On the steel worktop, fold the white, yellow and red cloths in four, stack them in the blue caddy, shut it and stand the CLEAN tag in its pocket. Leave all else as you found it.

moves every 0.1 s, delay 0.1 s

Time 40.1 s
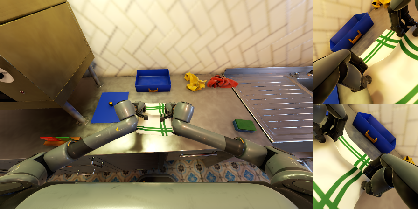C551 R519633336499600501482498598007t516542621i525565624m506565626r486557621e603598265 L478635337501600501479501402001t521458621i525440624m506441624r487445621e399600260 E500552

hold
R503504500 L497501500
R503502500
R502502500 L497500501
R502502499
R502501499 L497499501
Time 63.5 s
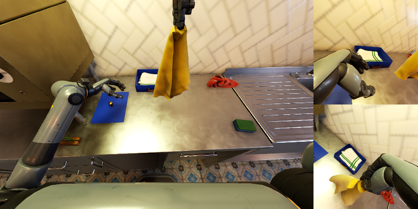C551 R519523353503598479486521597000t517543623i524555626m506546622r486543556e591502289 L454595347576565504505500400045t517483624i526422625m506422624r487460567e396602241 E500552

hold
hold
hold
hold
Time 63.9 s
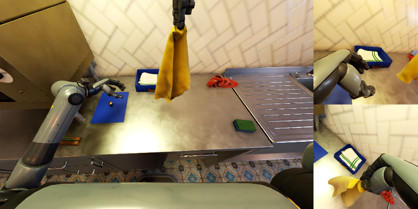C551 R519523353503598479486521597000t517543623i524555626m506546622r486543556e591502289 L454595347576565504505500400045t517483624i526422625m506422624r487460567e396602241 E500552

hold
hold
hold
hold
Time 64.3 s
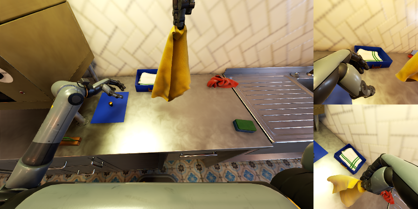C551 R519523353503598479486521597000t517543623i524555626m506546622r486543556e591502289 L454595347576565504505500400045t517483624i526422625m506422624r487460567e396602241 E500552

hold
hold
hold
hold
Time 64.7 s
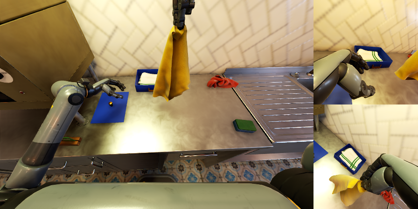C551 R519523353503598479486521597000t517543623i524555626m506546622r486543556e591502289 L454595347576565504505500400045t517483624i526422625m506422624r487460567e396602241 E500552

hold
hold
hold
hold
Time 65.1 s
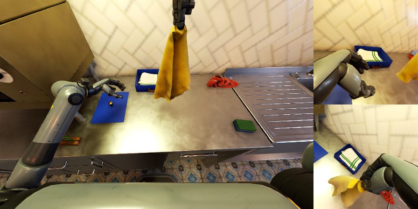C551 R519523353503598479486521597000t517543623i524555626m506546622r486543556e591502289 L454595347576565504505500400045t517483624i526422625m506422624r487460567e396602241 E500552

hold
hold
hold
hold
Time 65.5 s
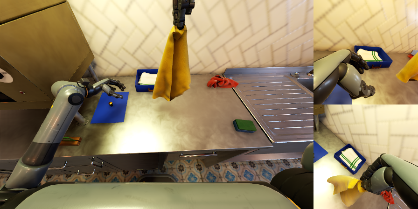C551 R519523353503598479486521597000t517543623i524555626m506546622r486543556e591502289 L454595347576565504505500400045t517483624i526422625m506422624r487460567e396602241 E500552

hold
hold
hold
hold
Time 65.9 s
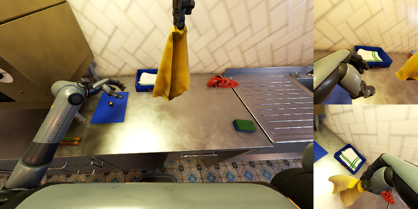C551 R519523353503598479486521597000t517543623i524555626m506546622r486543556e591502289 L454595347576565504505500400045t517483624i526422625m506422624r487460567e396602241 E500552

hold
hold
hold
hold
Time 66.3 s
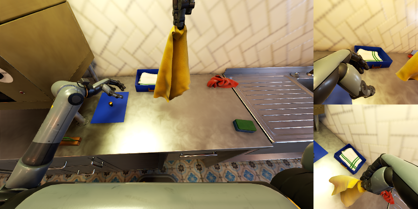C551 R519523353503598479486521597000t517543623i524555626m506546622r486543556e591502289 L454595347576565504505500400045t517483624i526422625m506422624r487460567e396602241 E500552

hold
hold
hold
hold
